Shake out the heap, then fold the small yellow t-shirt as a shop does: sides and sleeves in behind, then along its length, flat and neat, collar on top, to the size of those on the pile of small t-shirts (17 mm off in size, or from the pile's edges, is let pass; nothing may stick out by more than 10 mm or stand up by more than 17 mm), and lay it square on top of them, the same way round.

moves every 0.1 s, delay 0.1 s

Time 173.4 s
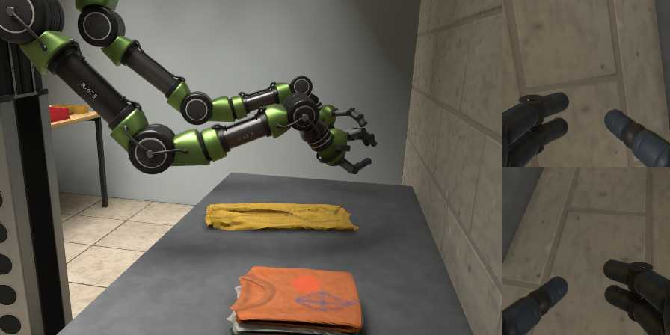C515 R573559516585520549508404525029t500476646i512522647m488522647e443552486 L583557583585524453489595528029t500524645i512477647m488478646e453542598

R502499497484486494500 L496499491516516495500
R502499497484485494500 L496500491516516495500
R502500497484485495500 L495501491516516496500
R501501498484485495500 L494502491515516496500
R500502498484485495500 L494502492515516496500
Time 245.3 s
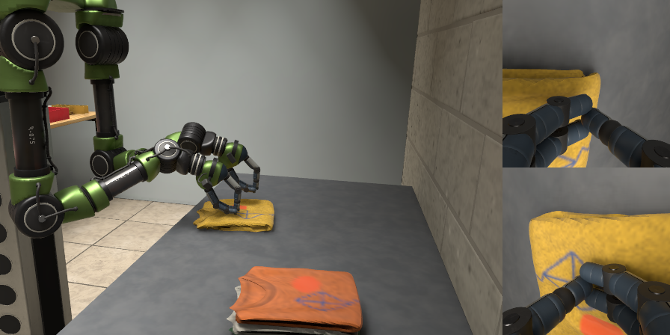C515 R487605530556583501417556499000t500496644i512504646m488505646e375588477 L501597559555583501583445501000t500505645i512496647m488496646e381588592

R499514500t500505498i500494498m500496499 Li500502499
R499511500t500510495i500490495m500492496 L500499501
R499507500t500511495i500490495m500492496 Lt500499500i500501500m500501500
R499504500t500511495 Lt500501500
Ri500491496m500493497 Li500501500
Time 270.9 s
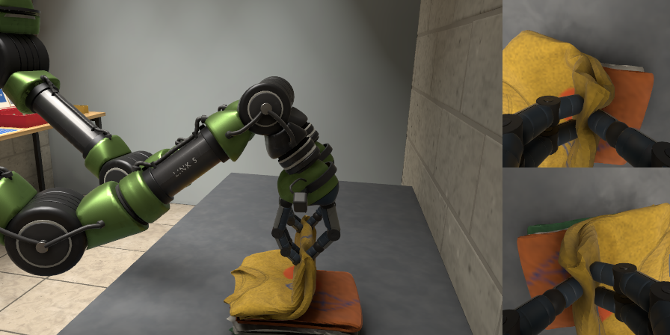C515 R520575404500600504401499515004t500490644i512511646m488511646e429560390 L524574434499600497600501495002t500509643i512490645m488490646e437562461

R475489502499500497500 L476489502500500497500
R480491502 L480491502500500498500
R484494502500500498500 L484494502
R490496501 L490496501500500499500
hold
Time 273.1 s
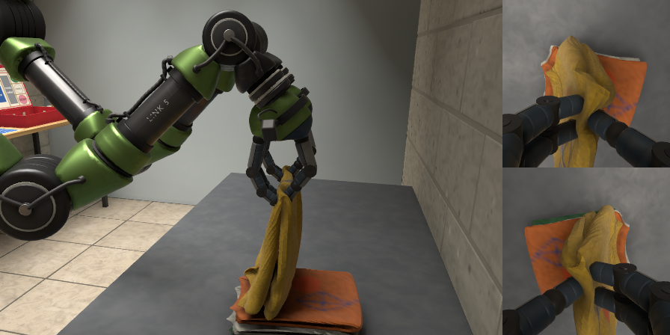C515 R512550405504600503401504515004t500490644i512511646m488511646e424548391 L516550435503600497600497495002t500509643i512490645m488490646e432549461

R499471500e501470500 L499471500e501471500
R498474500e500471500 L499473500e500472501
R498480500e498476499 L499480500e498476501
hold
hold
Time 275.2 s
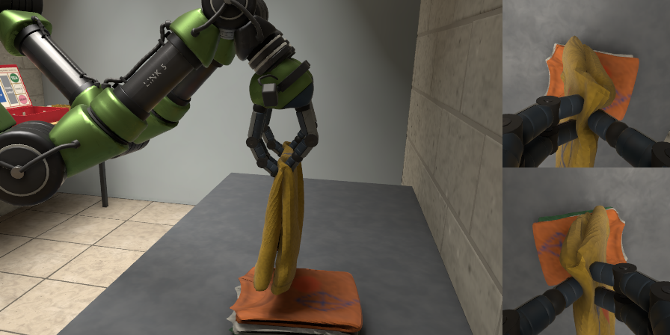C515 R512540405504600503401504515004t500490644i512511646m488511646e424535391 L516540435503600497600497495002t500509643i512490645m488490646e431537461

B500506500
B501513500
B502522500
B503530500
B503538500
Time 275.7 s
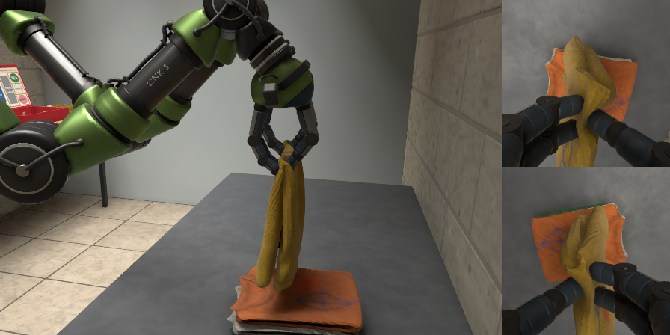C515 R512539409504600504401504515004t500490644i512511646m488511646e425535396 L516539439503600497600497495002t500509643i512490645m488490646e432537466

B503545500
B504552500
L498498501 B504557500
B505561501
B505565501
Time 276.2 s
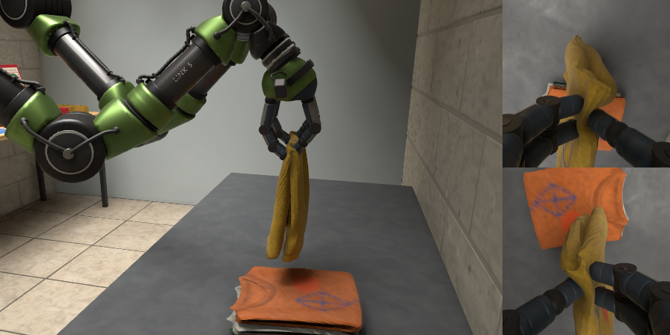C515 R518540437504600504401504515004t500490644i512511646m488511646e430535426 L521540467503600497600497495002t500509643i512490645m488490646e438537497

B505568500
B505570500
B506571500
B506570500
B505568500
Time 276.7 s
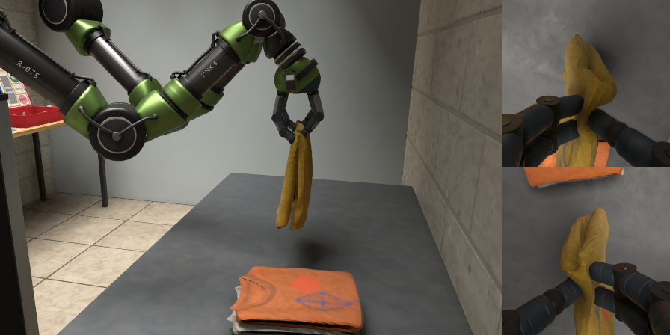C515 R524539470504600503401504515004t500490644i512511646m488511646e436535455 L527539500503600497600497495002t500509643i512490645m488490646e444537526

B505566501
B505563501
B504558500
B504552500
B503546500
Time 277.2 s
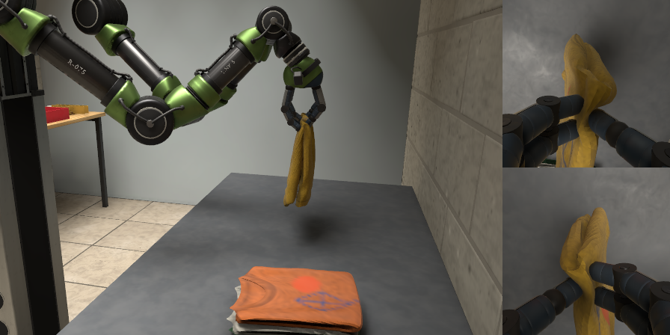C515 R530540504504600503401504515004t500490644i512511646m488511646e442535489 L534540534503600496600497495002t500509643i512490645m488490646e450537560

B503539500
B502531500
B502523500
B501515500
hold
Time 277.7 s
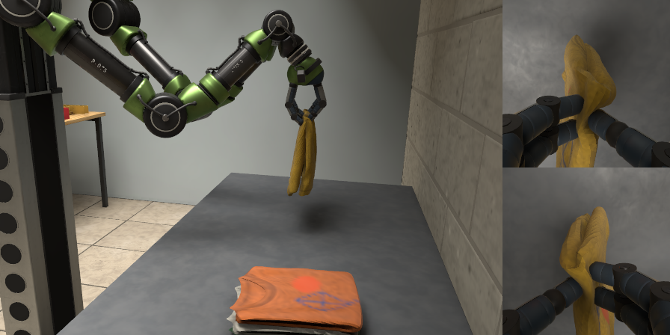C515 R534539524504600503401504515004t500490644i512511646m488511646e446536509 L537539554503600496600497495002t500509643i512490645m488490646e453537580

hold
hold
hold
hold
hold
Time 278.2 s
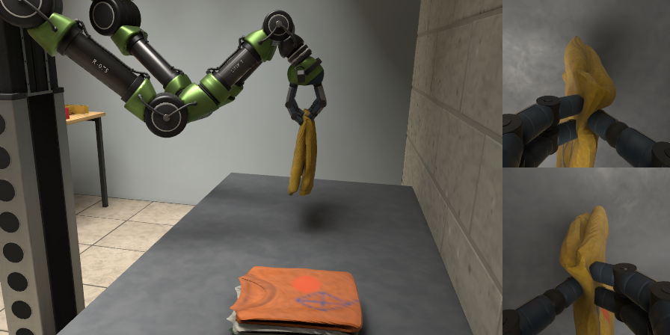C515 R534540524504600503401504515004t500490644i512511646m488511646e446536510 L537539554503600497600497495002t500509643i512490645m488490646e453537580

hold
hold
hold
hold
hold
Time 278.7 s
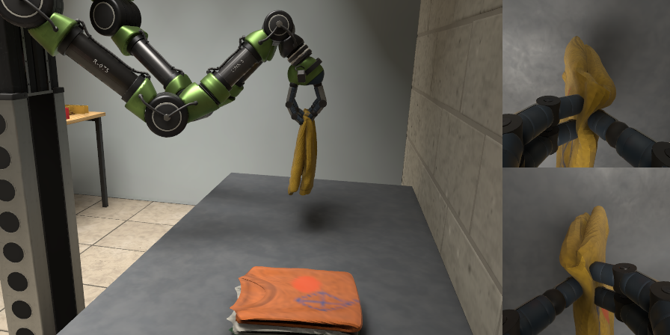C515 R534540524504600503401504515004t500490644i512511646m488511646e446535510 L537539555503600497600497495002t500509643i512490645m488490646e453537580

hold
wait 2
R494500500 L494500500
R489501499500500499500 L489501500500500499500
R481502500 L481502500500500498500
R474504500499500498500 L474503500
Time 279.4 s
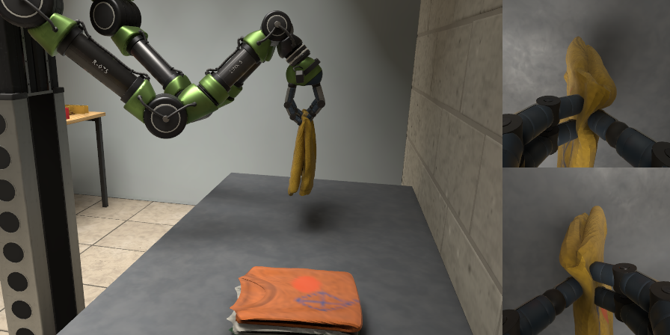C515 R532540524505600503401504515004t500490644i512511646m488511646e445536510 L536540555504600497600496495002t500509643i512490645m488490646e453538580

R466505500499500497500 L466505500500500497500
R462506500499500497500 L462507500500500497500
R459507500499500497500 L459508500500500497500
R458508501499500497500 L458508501500500497500
R457509501499500497500 L457509501499500497500
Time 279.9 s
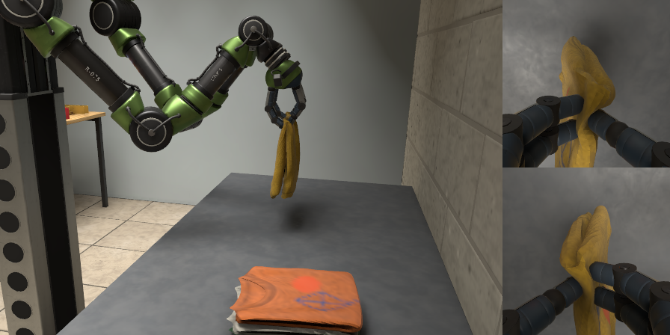C515 R518543524509600502402509515004t500490644i512510646m488511646e434547509 L522543555508600496600492495002t500509643i512490645m488490646e441548582

R457509502499500497500 L457509502499500497500
R457509502500500497500 L458510502500500497500
R458509502500500497500 L458509502500500497500
R458510502 L458510502500500497500
R458510502499500498500 L458510502
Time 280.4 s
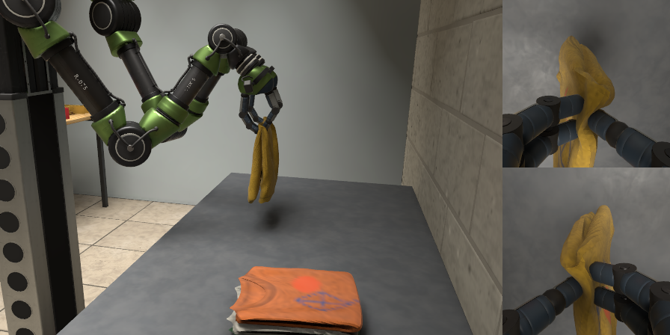C515 R503546525513599502402513515004t500490644i512510646m488511646e423554508 L507546555512599496599487495002t500509643i512490645m488490646e430555584

R458511503 L458511503500500498500
R459511503499500499500 L459511503
R459511503500500499500 L459511504500500499500
R459512503 L459511504
R459512503500500499500 L459512504500500499500
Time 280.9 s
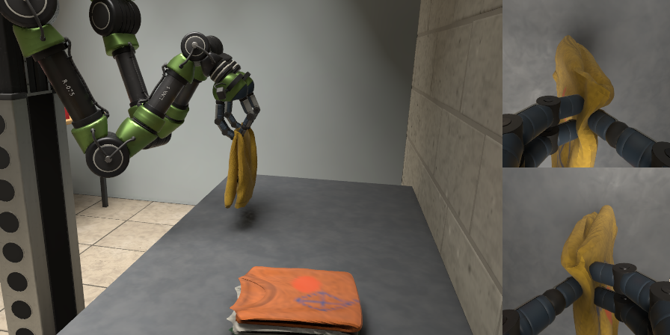C515 R488550526515599501402515515004t500490644i512510646m488511646e409560507 L491550556515599495599485495002t500509643i512490645m488490646e417561588

R459513504 L459513504
R459513504 L459513504500500499500
R459513505500500499500 L460513504
R462512504 L462512504500500499500
R466511504 L466511504
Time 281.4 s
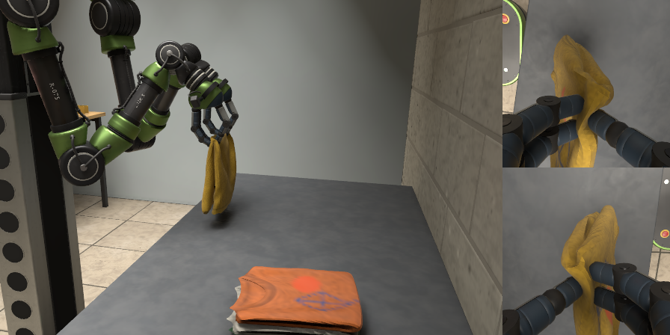C515 R472556528517599501403516515004t500490644i512510646m488511646e394565503 L476556558517599495598483495002t500509643i512490645m488490646e402565595

R473509503 L472509504
R479507502 L479507503
R487504501 L487504502
hold
hold
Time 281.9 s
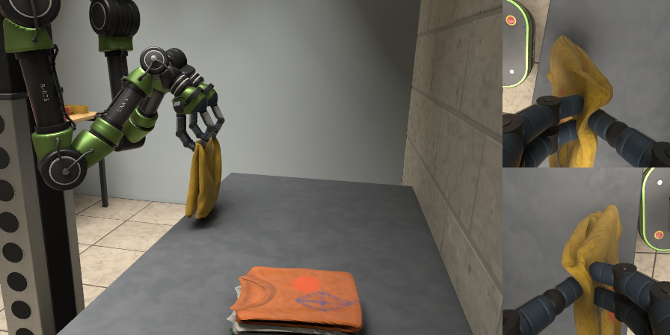C515 R463559529517598501403517515004t500490644i512510646m488511646e384566498 L467559559517598495598483495002t500509643i512490645m488490646e392567601

hold
hold
hold
hold
hold
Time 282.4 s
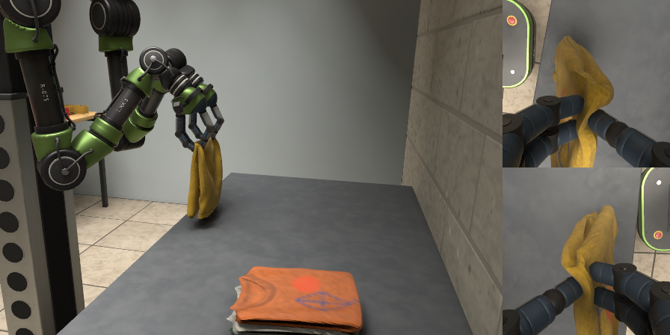C515 R463559529517599501403517515004t500490644i512510646m488511646e384567498 L467559559517598495598483495002t500509643i512490645m488490646e392567602

R501502500 L501501500
R504504500 L504504499
R507508499500500501500 L507508499500500501500
R511511499500500502500 L511512499500500502500
R514514498500500503500 L514515499500500503500
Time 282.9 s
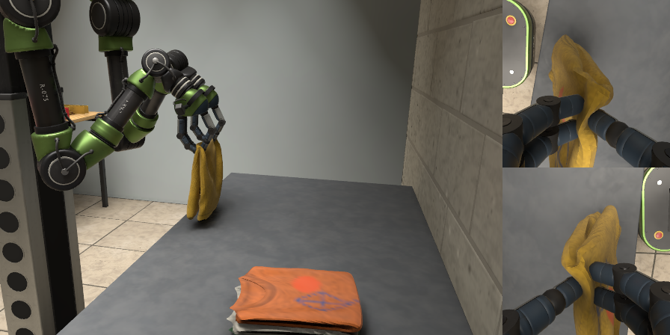C515 R464560529516599501402516515004t500490644i512510646m488511646e384567498 L468560559516599496598483495002t500509643i512490645m488490646e392567602

R517517498500500503500 L517517498500500504500
R519518498501500504500 L519518498500500504500
R519519498501500504500 L519518498500500504500
R520518498501500504500 L520518498500500504500
R520518498501500504500 L520518498500500505500
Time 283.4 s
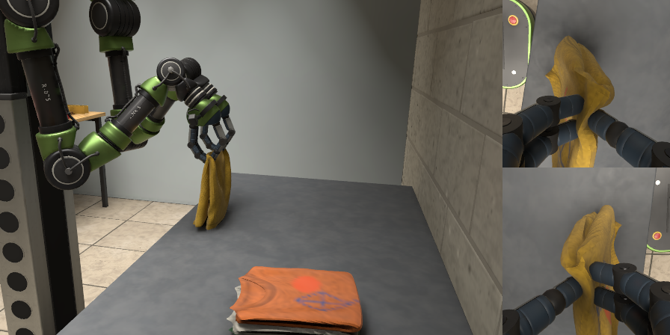C515 R471567528511599502402511515004t500490644i512510646m488511646e386566499 L475567558511599496599489495002t500509643i512490645m488490646e395567600

R521517498501500504500 L521517498500500505500
R521518498501500505500 L521517498500500505500
R520518497501500505500 L520518498501500505500
R519519497501500505500 L519519498500500505500
R518519498501500505500 L519519498500500505500
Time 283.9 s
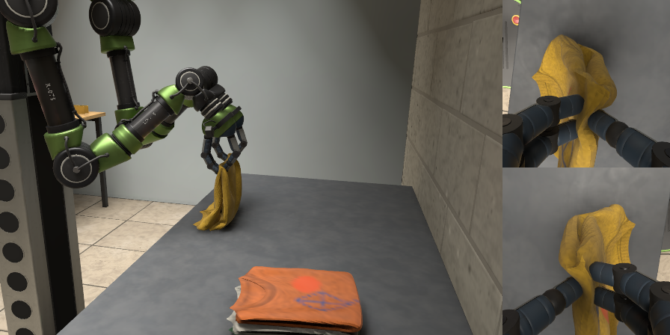C515 R480575527504600503401504515004t500490644i512510646m488511646e392566500 L483575557504600496600496495002t500509643i512490645m488490646e400566597

R518519498501500506500 L518520498500500505500
R518520498501501506500 L518520498500500506500
R518521498501501506500 L518521499501500506500
R518521498501500506500 L518521499500500506500
R517521498501500506500 L517521499500500506500
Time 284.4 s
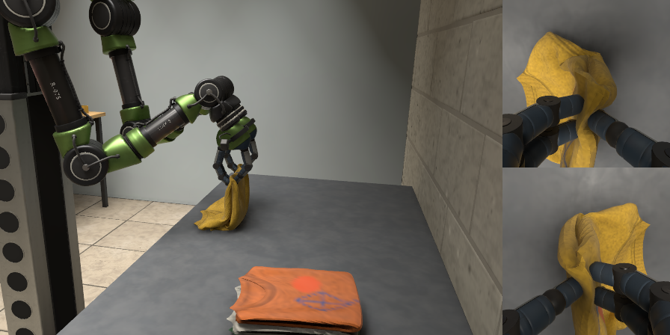C515 R487583526496600504401495516004t500490644i512510646m488511646e398564501 L491583557495600497600505495002t500509643i512490645m488490646e406565595

R517521498501500505500 L517521498500500505500
R516521498501500505500 L517521498500500505500
R517521498500500504500 L517521498500500504500
R517522498500500504500 L516522498500500505500
R516522499501500504500 L516522498500500504500
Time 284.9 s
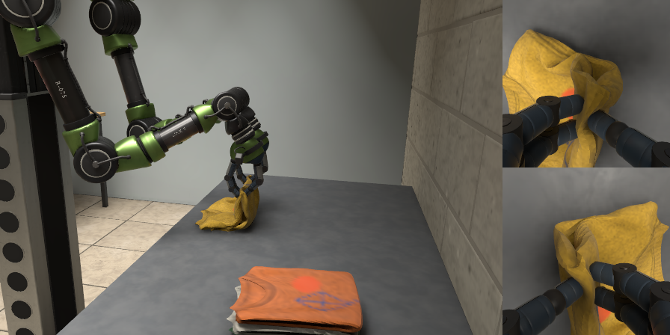C515 R494591526488599505402488515004t500490644i512510646m488511646e404563502 L498591556488599497599512495002t500509643i512490645m488490646e412563593

R516522498501500504500 L516522499500500504500
R515522498501500504500 L515522499500500504500
R515522498501500504500 L515522499500500504500
R514523499501500504500 L514523499501500504500
R513523499501500504500 L513523499501500504500
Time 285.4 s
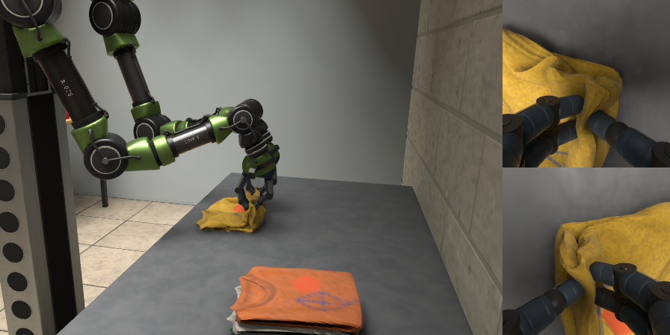C515 R500600525482598506403481515004t500490643i512511646m488511646e410560503 L504600555481598497598518495002t500509643i512490645m488490646e418561591

R512522498500500504500 L512522499500500504500
R510520498500500503500 L510520499500500503500
R508516499500500503500 L508516499500500503500
R505513500 L505512499
L503507500
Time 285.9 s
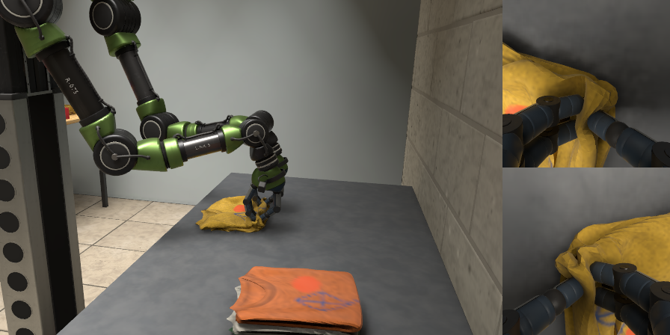C515 R505608525477597507404476515004t500490643i512511646m488511646e416558503 L508608555476597498597523495002t500509643i512490645m488490646e424559590

hold
hold
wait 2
R500499499 L500499500
R501498499 L501497499
R503495499 L502495499
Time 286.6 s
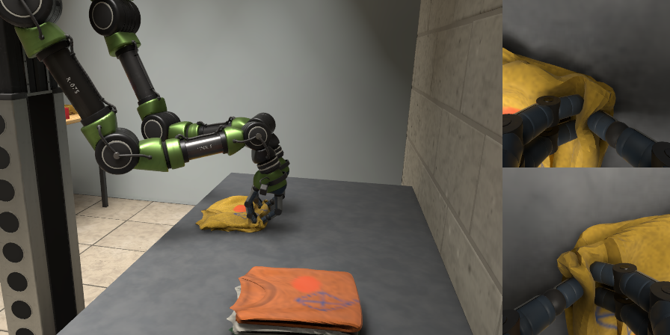C515 R505610525477597507404476515004t500490643i512511646m488511646e417557503 L509610555476597498597524495002t500509643i512490645m488490646e425558589

R504494499 L504494499
R505494499 L506494499
R506495500 L507495500
R508497500500500501500 L507497500500500501500
R508499499501500502500 L508499500500500502500
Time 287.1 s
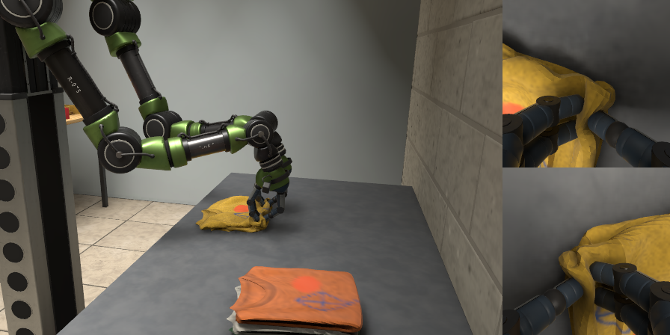C515 R507608524477597507404476515004t500490643i512511646m488511646e419557504 L511608555476597498597524495002t500509643i512490645m488490646e427557589

R508502499 L508501499500500502500
R508503499501500502500 L508503499500500502500
R506504499500500502500 L506504499500500502500
R504504499t500507497m500493497 L505504500i500506498
R502502500500500499500t500506498i500494498 L503502500500500499500t500495498i500505499m500505498
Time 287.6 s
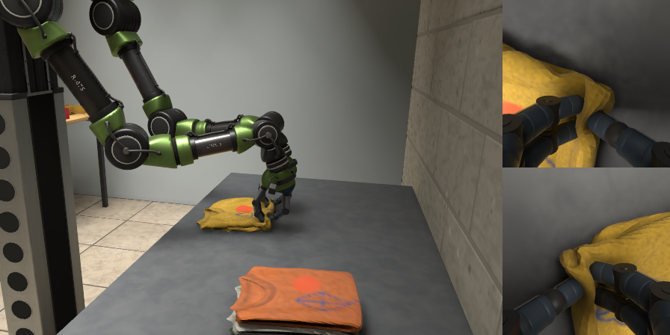C515 R510609524474596508405473515004t500490643i512511646m488511646e423554504 L514609554473596498596527495002t500509643i512490645m488490646e431555587

R501500500500500497500m500494497 L501501500500500497500
R500499500499500496500t500503499i500496498m500496498 L500500500500500496500t500498499i500503499m500503499
R501499500499500495500t500497501i500502500m500502500 L500499500500500495500t500504501i500497500m500497500
R502500500499500495500t500492502i500506501m500506501 L501499500500500495500t500509502i500493501m500493501
R503500499499500495500t500492502i500506501 L503500500500500494500
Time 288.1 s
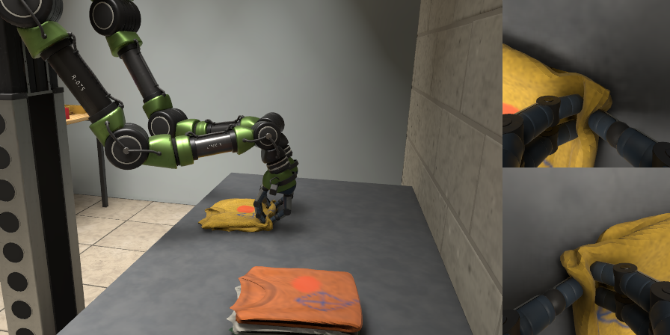C515 R511609524477597507404476515006t500489644i512512646m488512646e423555504 L515609554476597498597524495004t500511644i512489646m488489646e431555588

R503500499499500495500t500489501i500510500m500508500 L504500499499500494500t500510502i500491501m500491501
R503499499499500495500t500496500i500504500m500504500 L503500500499500495500t500505500i500495500m500496500
R503499500500500494500t500494500i500508500m500507500 L503499500500500495500t500507500i500493500m500493500
R504499499500500494500t500497500i500504500m500504500 L503499500500500495500t500503500i500496500m500497500
R504499499499500495500t500493500i500507500m500507500 L504499499500500495500t500507500i500493500m500493500
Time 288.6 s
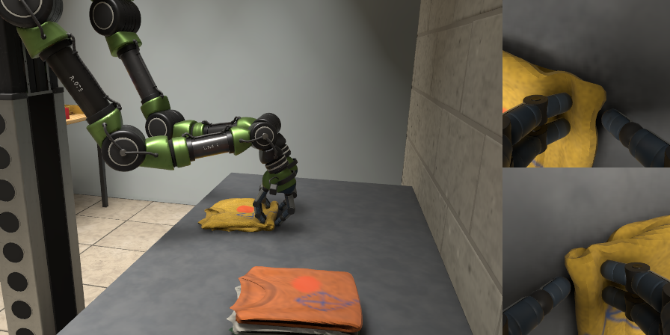C515 R513609524483598506403483515026t500478646i512521647m488521647e421556504 L517609554483598497598517495026t500522645i512480647m488479647e428557588

R504499499499500495500t500497500i500503500m500504500 L504499499500500494500t500504500i500496500m500496500
R503499500499500495500t500493500i500507500m500507500 L504498500500500494500t500507500i500493500m500492500
R503499500499500495500 L503498500500500495500
L502499500500500496500i500496500m500496500
hold
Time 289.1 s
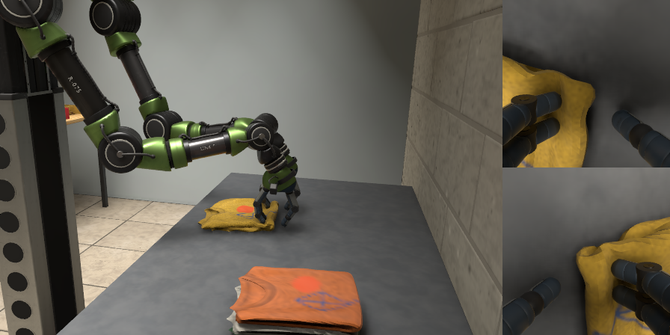C515 R515609523490599505402489515043t500469646i512529647m488529647e419557504 L519609554490599497599510495043t500531646i512471647m488470647e427558589

hold
R500499500500500499500
hold
L499499500
R499498500 L499498500
R499495500 L499495500
R498490500500500499500 L499490500
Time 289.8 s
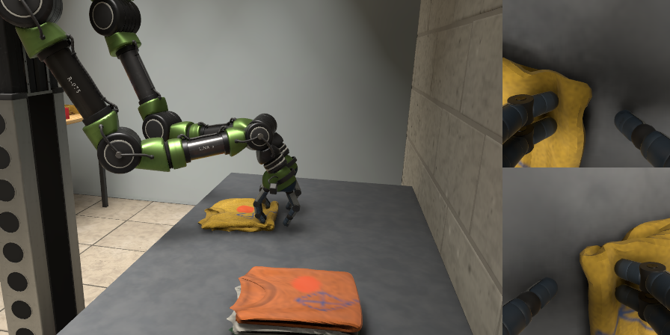C515 R515609523492600504402492515046t500468646i512531647m488531647e418557504 L519609554492600497600508495046t500532646i512469647m488469647e426558589

R498482500500500498500 L498482500500500498500
R497476500 L497475500
R496472500500500497500 L495472501500500497500
R494471501499500497500t500501500i500499500 L494470501499500496500t500499500m500501500
R491471501499500496500 L491471502499500496500
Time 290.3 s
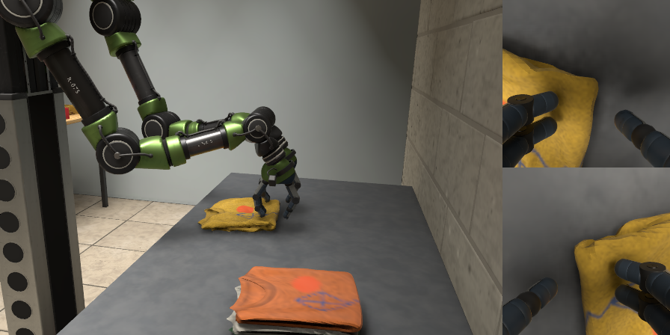C515 R515603523494600505401494515046t500468646i512531647m488531647e417557504 L519603554494600497600506495046t500532646i512469647m488469647e425558589

R487472501499500496500m500499500 L487472502500500496500i500501500
R482474500499500496500t500501500i500499500 L482474503500500496500m500501500
R477475500499500496500 L477475504500500496500t500499500
R471477500499500496500t500501500i500499500m500499500 L471477505500500496500i500501500m500501500
R467479501500500495500 L467479506500500496500
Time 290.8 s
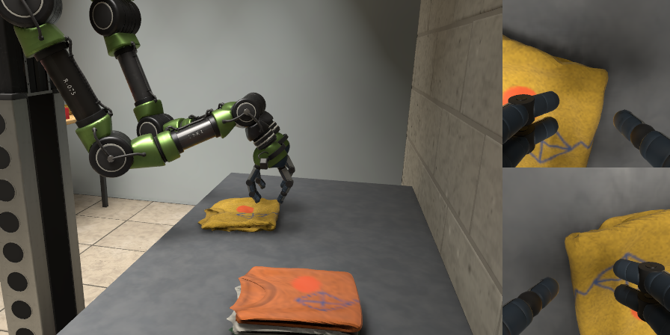C515 R510592523500600503401499515044t500469646i512530647m488530647e412560503 L514592555500600496600500495044t500531646i512470647m488470647e420560590

R462481501500500495500t500505499i500497499m500496499 L462481507500500495500t500496499i500503499m500504499
R459484500499500496500t500501500i500499500m500499500 L459484508500500495500t500499500i500501500m500501500
R458487499499500496500t500504499i500497500m500497499 L458487508500500496500t500496499i500503499m500503499
R460490500499500497500t500499500i500500501m500500501 L459490507500500497500t500501500i500500501m500500501
R466493500m500501500 L465493506500500498500
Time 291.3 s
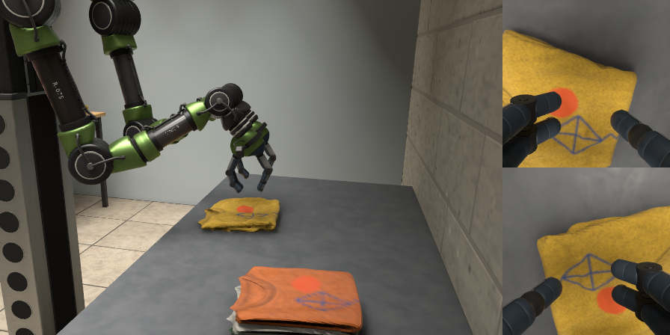C515 R496585524506600502401506515039t500472645i512528646m488528646e399564501 L500585558506600496600494495039t500528645i512472646m488472646e407565595

R473496500500500498500m500501500 L473496505500500498500m500499500
R483498500 L483498503
hold
hold
Li500500499
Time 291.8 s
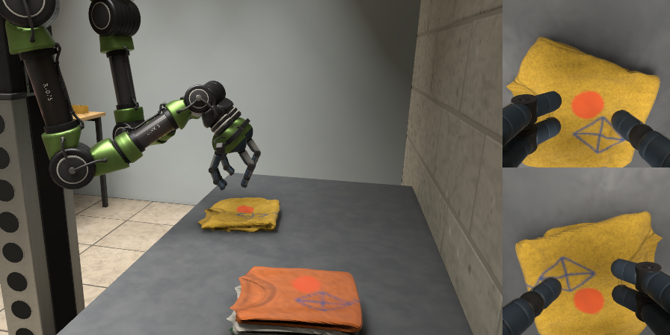C515 R487583524509600502402509515040t500471645i512528647m488528646e390566499 L490583559509600496599491495040t500529645i512472647m488472646e399566599

hold
hold
R495500499 L495500500t500499500i500502500m500501500
R490502499 L490502500500501499500t500495499i500505499m500504499
R484505498499498499500 L484505500500502499500t500499500i500501500m500501500
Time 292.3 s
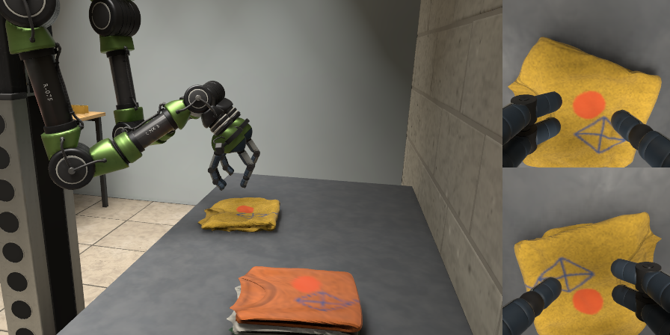C515 R486584524509600502402509515040t500471645i512528647m488528646e390566499 L490584559509600496599491495039t500529645i512473646m488472646e398566599

R479507497i500499499 L478507500500502499500
R475511496499497498500t500504500i500496499m500497500 L474510501500503498500
R473513496499496498500t500499500i500499500m500500501 L471513500500503498500
R472516496499496498500t500503500i500497500m500497500 L472516500500504498500
R474517497500496498500t500501500i500500501m500499500 L473517500501504498500
